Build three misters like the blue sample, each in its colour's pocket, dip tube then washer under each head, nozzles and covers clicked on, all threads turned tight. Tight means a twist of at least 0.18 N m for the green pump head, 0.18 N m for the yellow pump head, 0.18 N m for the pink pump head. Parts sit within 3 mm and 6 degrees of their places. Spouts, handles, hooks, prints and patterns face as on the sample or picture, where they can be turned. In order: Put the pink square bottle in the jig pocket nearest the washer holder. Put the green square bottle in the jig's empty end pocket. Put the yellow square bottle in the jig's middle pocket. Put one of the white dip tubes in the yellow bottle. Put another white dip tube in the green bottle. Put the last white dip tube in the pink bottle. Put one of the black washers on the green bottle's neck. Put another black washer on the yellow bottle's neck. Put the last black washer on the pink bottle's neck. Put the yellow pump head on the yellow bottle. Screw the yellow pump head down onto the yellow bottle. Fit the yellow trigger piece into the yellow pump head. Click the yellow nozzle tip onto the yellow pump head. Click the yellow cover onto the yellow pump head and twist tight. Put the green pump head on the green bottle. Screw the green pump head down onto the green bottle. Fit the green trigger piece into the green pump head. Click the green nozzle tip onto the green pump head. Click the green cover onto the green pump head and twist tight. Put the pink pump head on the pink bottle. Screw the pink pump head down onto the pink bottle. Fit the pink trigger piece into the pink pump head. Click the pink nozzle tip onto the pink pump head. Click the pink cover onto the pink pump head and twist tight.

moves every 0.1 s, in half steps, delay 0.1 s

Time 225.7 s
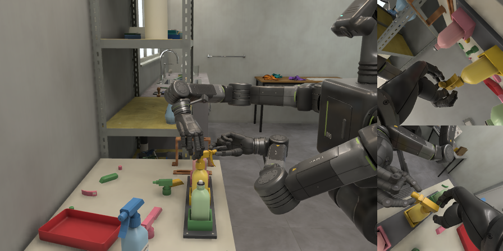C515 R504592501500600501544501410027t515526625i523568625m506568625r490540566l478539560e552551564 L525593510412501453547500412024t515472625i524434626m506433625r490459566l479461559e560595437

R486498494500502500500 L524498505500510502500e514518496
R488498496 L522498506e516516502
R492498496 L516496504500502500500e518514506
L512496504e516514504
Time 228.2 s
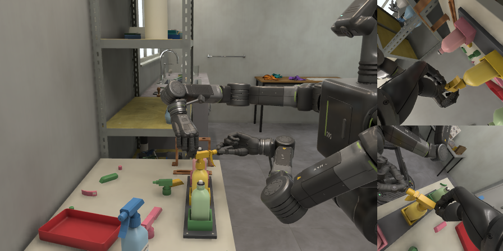C515 R501592500500600501543500410000t516544624i524552625m506550625r490540562l479539556e551550561 L529593512410501457543500410000t514457623i524450625m505448625r490459559l479460553e564600437

R506498500500502500500r500501498l500501498 L498496496500502500500r500500501l500500501e512514496
R508498498t500503499i499499500 L496498494e514516494
R508498500 L494498494r500500501e508510496
R508498502 L494498494m501501500
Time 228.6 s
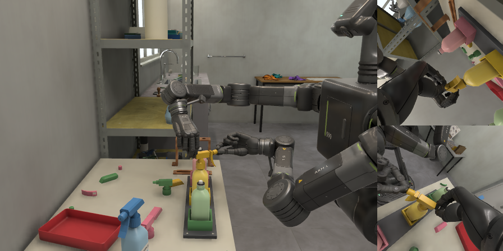C515 R502592500500600500542500409000t516543624i524553625m506551625r490541560l479540554e552551563 L528593512409501458542500409000t515457623i525450625m505448625r490459560l478460554e566602435

R508498504l500500501 L492498492t502489495i498506497m500505497r500500501l501500501
R508500504 L492498492500498500500t503478490i496511495m500510494r500499500l501500500
R510500502 L492498490i495513495r500499498l500500498
Lt502485494i496511496m499506497
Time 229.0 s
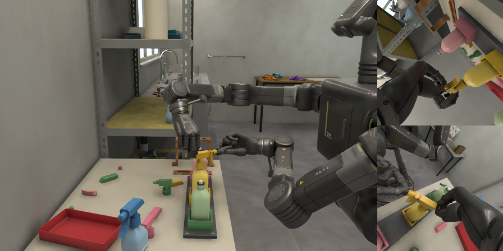C515 R503592501500600500542500409000t516543624i523553625m506550625r490541560l479540555e552551563 L528593512409501459541500409000t515455622i525449626m507450623r490458560l479460555e566602435

Lt501491497i497509497m499503499l500500499
L492498492t500497499i498505498m499500500r500500501l501500501
Lr500501502l501500502
Lm500500501r500501503l500500502
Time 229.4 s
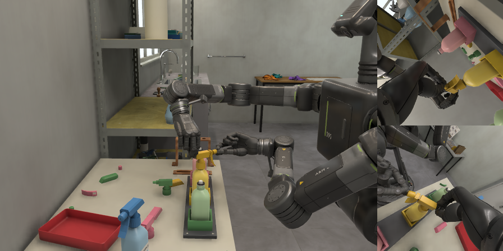C515 R503592501500600500541500409000t516543624i523553625m506550625r490541560l479540555e552551563 L528593512409501459541500409000t515455623i524450626m506450623r490458559l479460553e566602435

Rt500503499 Lt501495498
Lt501496499l500500501
Lt501495499i499503499
Lt501493498i499504498
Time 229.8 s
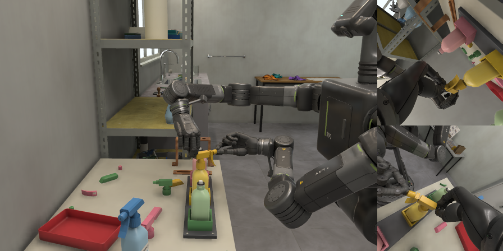C515 R503592501500600500541500409000t516543624i523553625m506550625r490541560l479540555e552551563 L528593512409501459541500409000t515457623i523451625m506450623r490459562l478460555e566602435

Lt501492497m500501499
R506500502 L494498492t502491497m500502499
R502500500 L498498494t501495498m501500500r500500499
R500500498e496492496 L500498496t501496499i499503499r499500500
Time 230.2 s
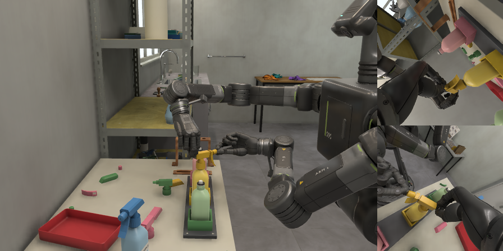C515 R503592501500600500541500409000t516543624i523553625m506550625r490541560l479540555e552551563 L528593512409501458542500409000t515456623i524451625m506450623r490459562l478460556e566602436

R498500496 L504498498e492490504
R498500496 L506498498t501494498m500501500e488486504
R498500496 L506498500t501493497i499504498m499502499e488484506
L506498500t501491497m499503499r500500499e492490506
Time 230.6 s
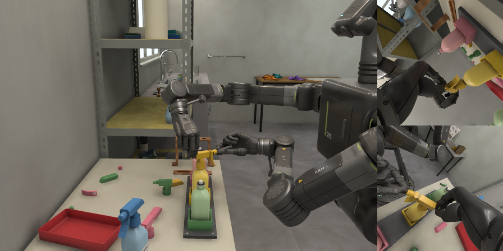C515 R502592500501600501542500409000t516543624i523553625m506550625r490541560l479540555e551550562 L528593512409501458542500409000t515456623i524451625m507449624r490459562l478460556e564600436

Lt502491497i498505498l501500499
Lt502490496m500504498
Lt502488496i498505498m500505498
Lt502487495i498506497m500505497r500499499
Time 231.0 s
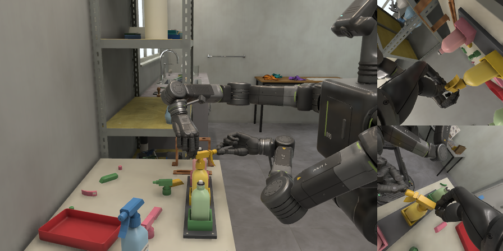C515 R502592500501600501542500409000t516543624i523553625m506550625r490541560l479540555e551550562 L529593512409501458542500409000t514456623i523452625m506449624r490459560l479460555e564600437

Li498505497
Lt502496498i500499500m500499499r500500501l500500501
Lt501510500i502488501m500489501r500500502l501501503
Lt500518501i503482502m500484502r500499503l500501504
Lt500518501i502484500m500486502r500500503l500501503
Li500490500
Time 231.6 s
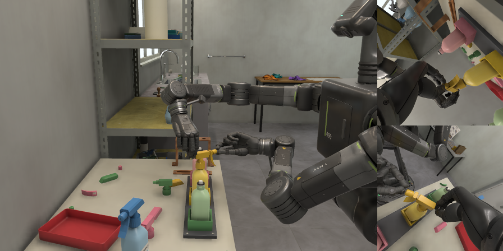C515 R502592500501600501542500409000t516543624i523553625m506550625r490541560l479540555e551550562 L529593512409501458542500409016t515468624i525438627m506436625r490458563l479461558e564600437

Li499496499m500498500l500500501
Lt501500500i498499499r500501501
hold
Lr500501501
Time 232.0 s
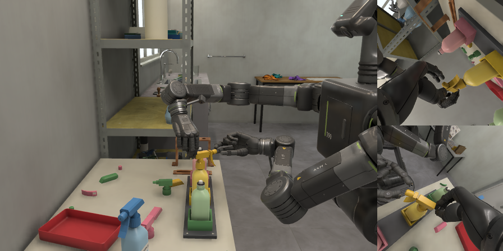C515 R502592500501600501542500409000t516543624i523553625m506550625r490541560l479540555e551550562 L529593512409501458542500409026t515474624i523432625m506432626r490460566l478461559e564600437

Lr500500501
Lr500500501
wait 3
Le482478504
Le468460507
L502496500e462450511
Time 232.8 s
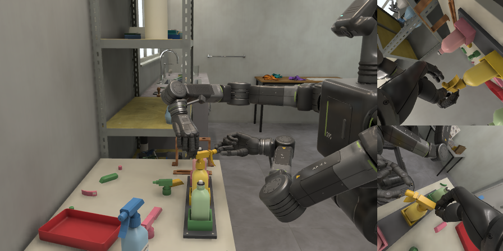C515 R502592500501600501542500409000t516543624i523553625m506550625r490541560l479540555e551550562 L529593512409501458542500409026t515474624i523432625m506432626r490460566l478461559e563599437

Le466450511
R502498498500498500500 L498498498500496502500
R502496498500496500500 L492498498498490506500
R504498498500494500500 L488500496498488506500
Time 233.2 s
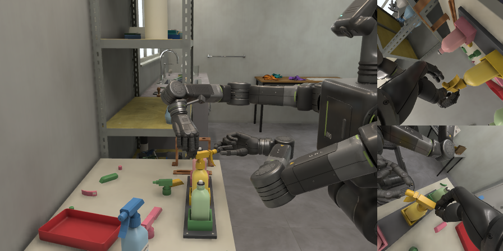C515 R502592500501600501543500410000t516543624i523553625m506550625r490541560l479540555e551550562 L528593512411499455545500411026t515474624i523432625m506432626r490460566l478461559e557590439

Rm499499499 L486498492498490504500e510510506
R502498498502496502500 L488498492e508512498
hold
R502496498 L500498496
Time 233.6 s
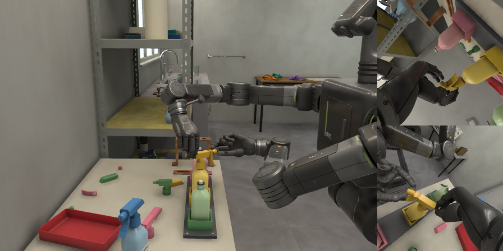C515 R502592500500600501546501411000t515543624i523553625m505550625r490541560l479540555e551549561 L525593511413497451549500413026t515474624i523432625m506432626r490460566l478461559e558591440

hold
hold
hold
Lt500498500i500503500m500504499
Rt501503499m501498500 L502498498498500502500t500497500i500505500m500506499e508510500
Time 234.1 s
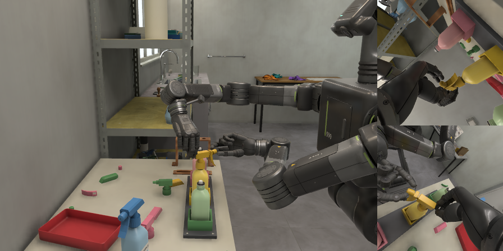C515 R502592501500600501546501411000t515543624i523553625m505550625r490541560l479540555e551549561 L525593511413497451549500413025t515473624i523433625m506433625r490460566l478461559e558591439

Rm501498499 Lt500497501
Lt500497500i500505500m500504500
Rm500498499 Lt500497500i500505500m500504500
L502498496t500496500i500505500m500504500
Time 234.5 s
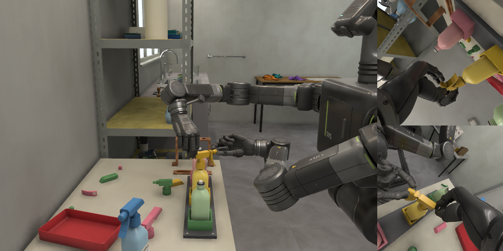C515 R502592501500600501546501411000t516543624i523553625m506550625r490541560l479540555e551549561 L526593511413496451549500413015t516469624i523440625m506440625r490460566l478461559e559592439

Rt500504499 Li500505500m500504500
Lt499501500i500502500m500504500
L502498498t500495498i500503499m500501499
Lt501484495i499506497m500505497r500500497l501500498
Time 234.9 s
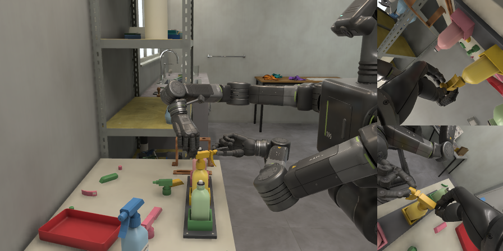C515 R502592500500600501546501411000t516543624i523553625m506550625r490541560l479540555e551549561 L526593511413496451549500413012t515469624i524443626m506443625r490460566l478461559e559593439

Lt503475491i498510496m499508495
Ri500498499 Lt503475490i497511495m499510495r500500497l501499497
Lt502477491i497512495m499511495r500500497
Li498513495r500500497l501500498
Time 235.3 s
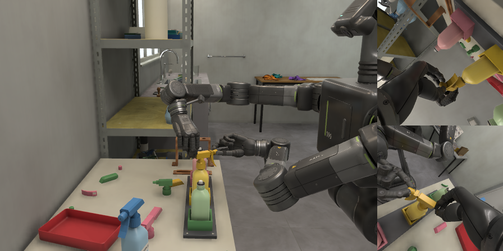C515 R502592500500600501546501411000t516543624i524553625m506550625r490541560l479540555e551549561 L525593511413496451549500413007t515465623i523442625m505443624r490460562l479460556e559593439

Li498513495r500500497l500500498
Lr500500497l500500498
hold
Lt503478491r500499497l500499498
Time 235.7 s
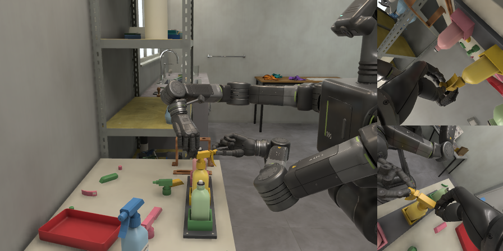C515 R502592500500600501546501411000t516543624i524553625m506550625r490541560l479540555e551549561 L526593511413496451549500413007t515465623i524443625m505443624r490460559l479460554e559593439

hold
L502498498500502500500e504508496
R504498498 L502498496500504500500r500499499l500499498e506514490
L502498494502508500500e504518482
